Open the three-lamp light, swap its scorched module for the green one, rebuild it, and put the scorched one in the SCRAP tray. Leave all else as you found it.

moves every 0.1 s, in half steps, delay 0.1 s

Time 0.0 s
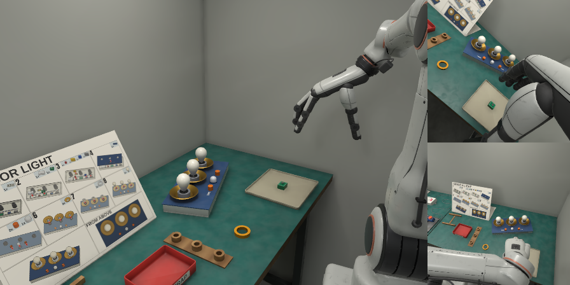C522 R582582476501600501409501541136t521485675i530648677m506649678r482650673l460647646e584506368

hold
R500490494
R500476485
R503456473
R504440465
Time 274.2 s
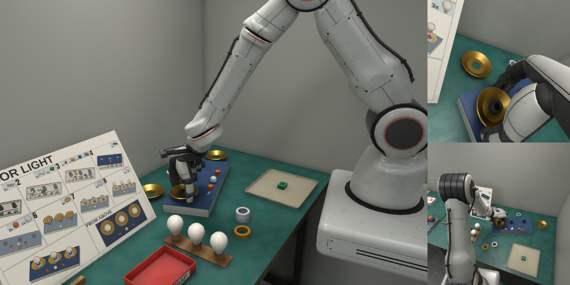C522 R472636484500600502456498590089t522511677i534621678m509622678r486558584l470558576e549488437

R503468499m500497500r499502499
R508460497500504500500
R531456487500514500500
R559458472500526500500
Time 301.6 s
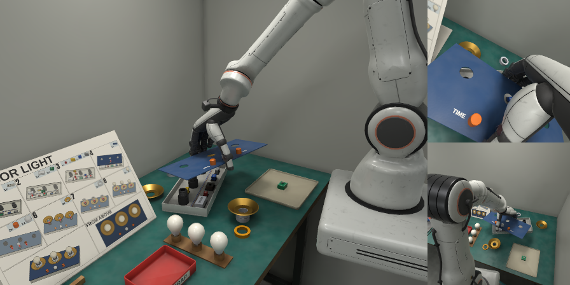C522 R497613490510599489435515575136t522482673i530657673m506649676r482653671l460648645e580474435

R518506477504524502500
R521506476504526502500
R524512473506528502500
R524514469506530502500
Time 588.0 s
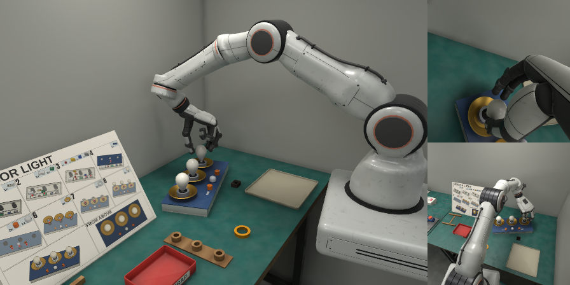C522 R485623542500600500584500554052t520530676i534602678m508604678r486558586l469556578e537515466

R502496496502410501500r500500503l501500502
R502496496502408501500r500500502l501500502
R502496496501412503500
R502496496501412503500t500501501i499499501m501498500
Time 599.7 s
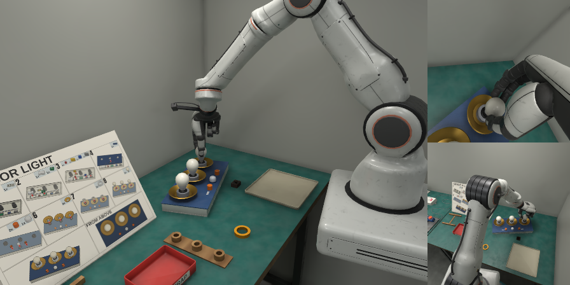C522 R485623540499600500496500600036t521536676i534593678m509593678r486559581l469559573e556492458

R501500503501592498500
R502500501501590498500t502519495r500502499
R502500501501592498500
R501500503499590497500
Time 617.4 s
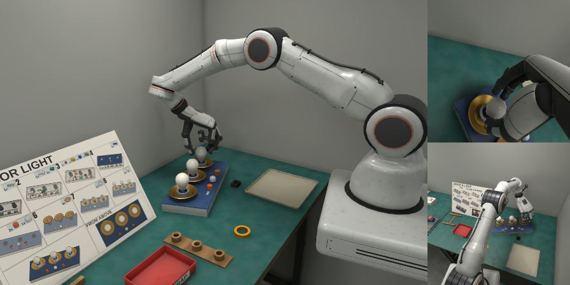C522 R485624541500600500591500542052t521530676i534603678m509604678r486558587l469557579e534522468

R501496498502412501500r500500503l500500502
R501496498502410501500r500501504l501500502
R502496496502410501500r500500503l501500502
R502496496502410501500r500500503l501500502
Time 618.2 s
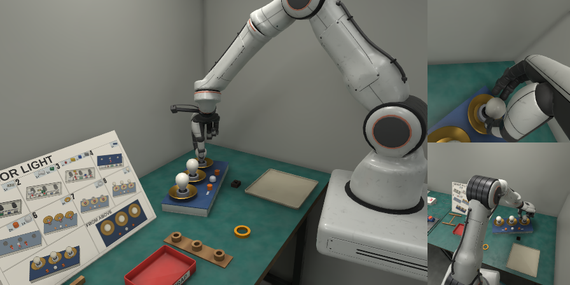C522 R484624540501600500477500597048t521532676i534601678m509601678r486557594l470555584e555492458

R504496500499472502500t500503500i500496500m500495500
Rt500503500i500496500m500495500
Rt500503500i500496500m500501500
Rt500503500i500496500m500501500
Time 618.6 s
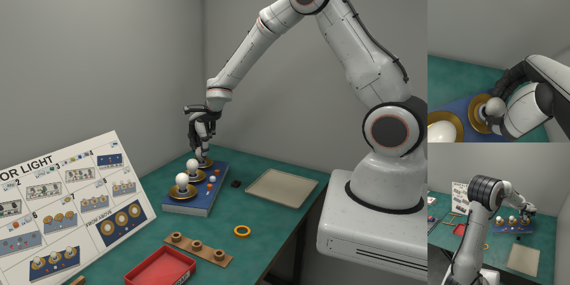C522 R485624539501600500457500590039t521535676i534596678m509596678r486557594l470555584e560490459

Rt500499500i500496500
Rt500501500i499500500m500499500
R500498500500524500500t500505499i499499499m500497499r500500499l500500499
R500498500500560500500t501509499i499497499m500496499r500500496l501500496
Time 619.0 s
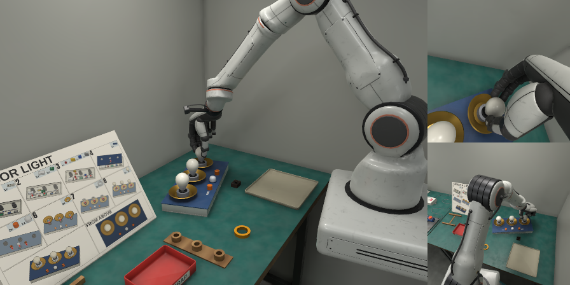C522 R485624540500600500459500591039t521535677i534594678m509597678r486557594l470555584e560490459

R500498500502584501500t501509498i500496499m500496498
R499498502503592499500t501510498i500495499m499495498r500500496l501501496
R499498502501592498500t502512497i499495499m499495498r500500496l501501496
R499500502501592498500t502515497i499495499m500495499r500500496
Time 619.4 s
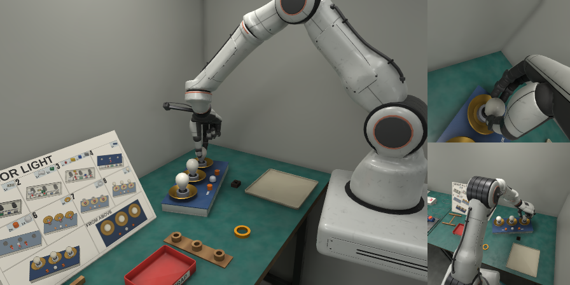C522 R485624540499600500520500598036t520536676i534592677m509595677r486557589l470556579e551495458

R501500503501592498500t503517496m500494498r499501496l500501497
R502498501498590499500t503518495i499494498r499501496l500501497
R502500501498588499500r500501496l500501497
R502500501498586499500t504519496i499492498m500492498r500501496l500501497
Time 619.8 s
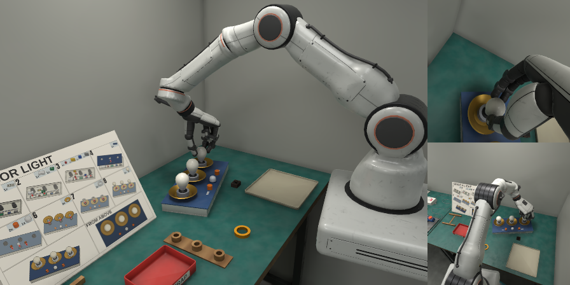C522 R485624540499600500578500563034t520538676i533592677m509595677r486558584l470557575e540509463

R502498501498578499500m500491498l500501498
R502498501498568499500t503518496r499502498l500501499
R502500501500562500500
R502500501499550502500t502511498i499495499m500494498
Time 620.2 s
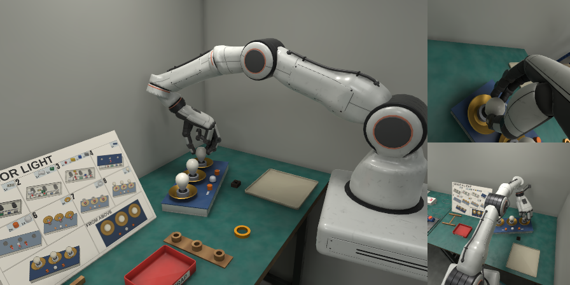C522 R485624541501600501599499511034t521539676i534592678m509595678r486559580l469559573e533529471

R502500501499526502500t500502500i500499500m500499500r500499500
R502500501499508502500t500499500i500501500m500501500
Rt501498500i500501500m500501500
R502500501500490500500t501498500i500502500m500502500
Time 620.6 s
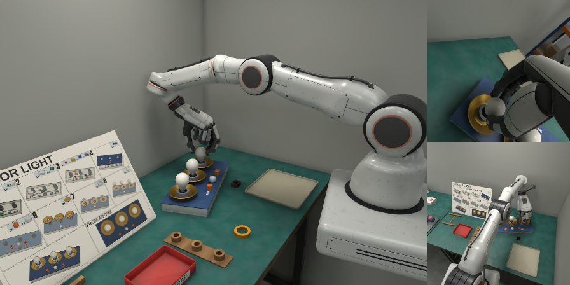C522 R485624541500600500600500493037t520537677i534594678m509597678r486558580l469559573e532540475

R503500499500468500500t501498500i500503500m500502500
R501498498500448500500t500493500i500508500m500507500r500499503l501498503
R500496496500438500500t500493500m500505500r500499506l501496504
R500496496500430500500t500496500r500499505l501498507
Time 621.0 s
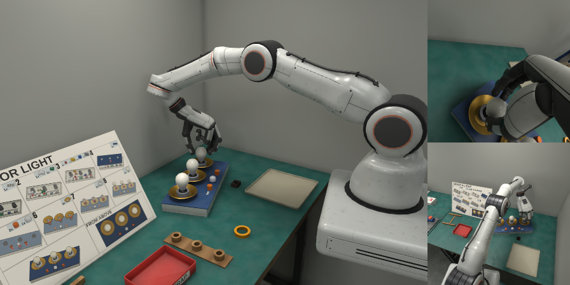C522 R485625541500600500598500521048t521532677i534600678m509602678r486558582l469557574e533531471

R501496498502420501500i500502500r500500508
R501496498502414501500r500500506l501500503
R502496496502410501500r500500506l500500502
R502496496502410501500l500500502
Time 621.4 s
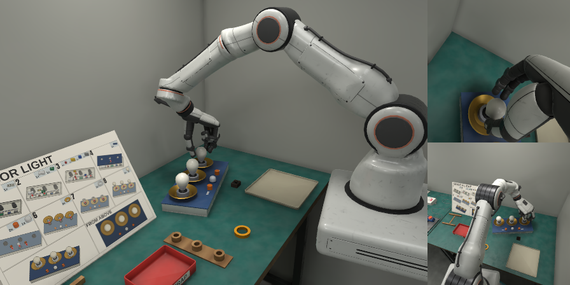C522 R485625541501600500561500580052t521530677i534603678m509604678r486557592l470556581e542506461

R502496496502410501500l500500503
R501496498501410503500
R502496496499410502500t501503500i500497500m500496500l501500502
R502496494499408502500t501505500i500495500m500494500
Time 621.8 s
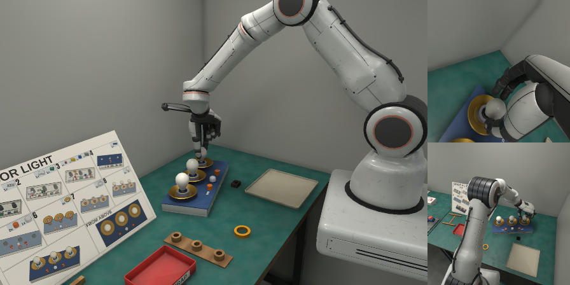C522 R484625540501600500504500600052t521530677i534603678m509604678r486557594l469556583e550496458

R502496494501416503500t500505500i500495500m500494500
R503496497501448503500t500504500i500495500m500494500
Rt500504500i500495500m500494500
Rt500504500i500495500m500494499
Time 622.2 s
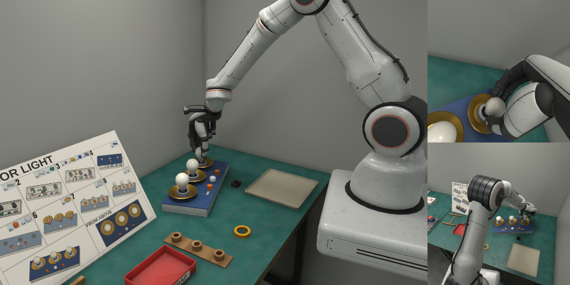C522 R485624539501600500457500590040t521535677i534596678m509596678r486557594l470556584e559490459

Rt500499500i500495500m500500499
Ri500495500
Rt500505499i499499500m500496499
R503500499500506500500t501512498i499497499m500493499r500501497l500500498
R503500499500538500500t501514497i499495498m500493498r500500496l501500496
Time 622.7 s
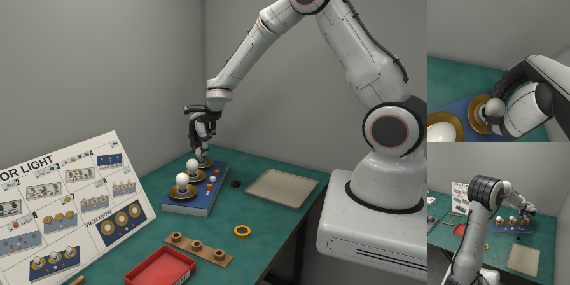C522 R484624540500600500458500591037t521535677i534592678m509594678r486557594l470556584e559490459

R502500501500572500500t501514497i499494498m500492498r500500496l501501496
R499500502500586500500t501516497i499493498m500492497r500500496l501501496
R500498500501592498500t501518496i499493498m500491497r500500496l501501496
R502498501501592498500t502520495i499492498m499490496r500501496
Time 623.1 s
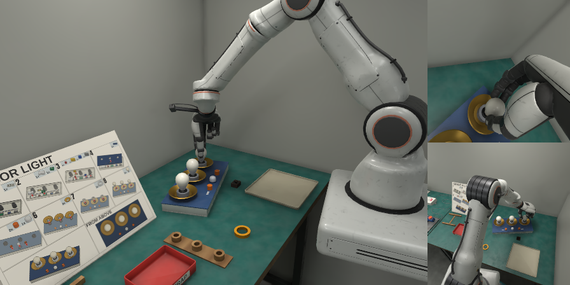C522 R484624540499600500501500600035t521536677i534591678m509594678r486557589l470556580e553494458

R502498501501590498500i499493498r500501496l500501497
R502498501499590497500r499501496l500501497
R502498501498590499500r499501496l500501497
R502498501498588499500
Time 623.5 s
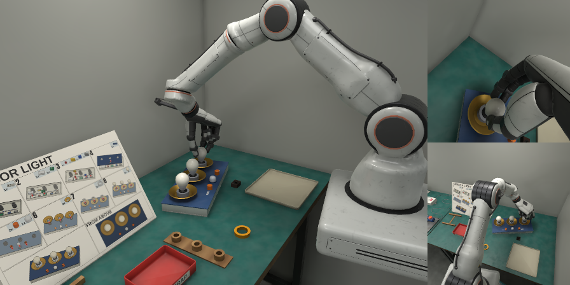C522 R485624541500600501565500576034t520537677i534591678m509594678r486558584l470558575e541506461

R503498499498584499500m500488496r500502498l500501498
R503502499498576499500t507518496r500502498
R503502499498566499500
R503502497497560501500t509516497i498495499m499489497r499501499
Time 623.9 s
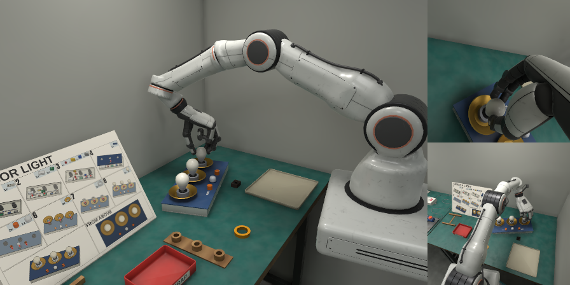C522 R485624541500600501597500524033t515538676i534590677m509595678r486560580l469559573e533526470

R503504497497544501500t504507499i499497499m499495498r500501500
R502506494497520501500t496499500i501500500m500500499r500499501
R500506494t496498500i501502500m500501500
Rt497497500i500502500m500501500
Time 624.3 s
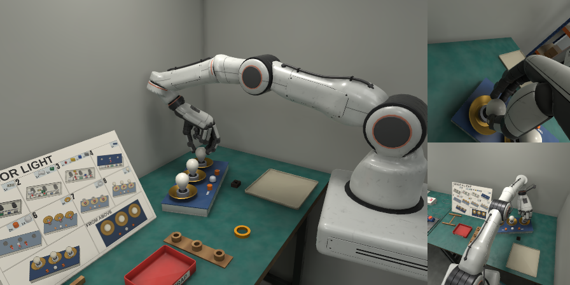C522 R485624541500600501600500493033t519539676i534590677m509596678r486560580l469559572e532540475

R502502496500480500500t498497500i499502500m500501500
R501498498500456500500t499496500i500503500m500503500
R501496498500446500500t502492499i500511500m500507499r500499503l501498505
R501496498500436500500t504494500i499512500m500505500r500498508l500498504
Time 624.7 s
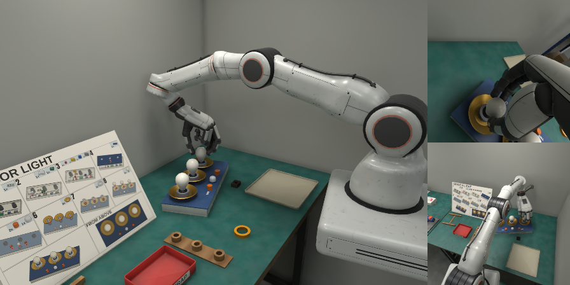C522 R485625541500600500600500509041t516534676i534594678m509598678r486559581l469559572e532533472

R501496498500424500500t504497500i499507500l500500506
R501496498502418501500i500501500l501499506
R501496498502414501500t502501501r500500503l500500504
R502496496502408501500r500500503l500500502
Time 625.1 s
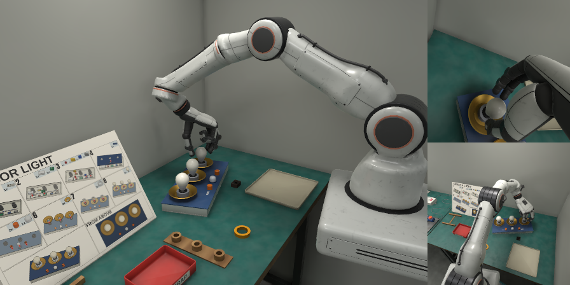C522 R485625541501600500580500559054t520529676i534604678m509603678r486557588l469557580e537514465

R502496496502408501500t501501500r500500503l500500502
R502496496501410503500r500500503
R501496498499410502500r500500503
R502496496500408500500t500505500i499496501m500494500l501499502
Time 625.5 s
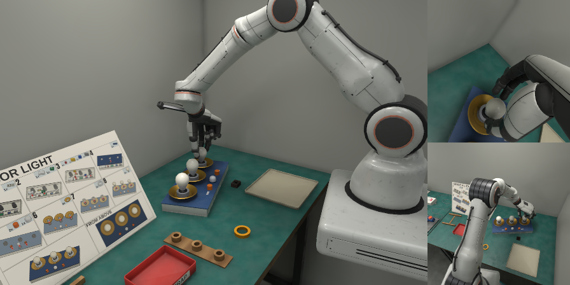C522 R484625540501600500524500597052t521530677i534604678m509603678r486557592l469557583e548498459

R504498495501410503500
R504498495501426503500i500495500m500494499
R503496499501464503500t500504500i500494500m500494500
R502496501t500504500i500494500m500495500
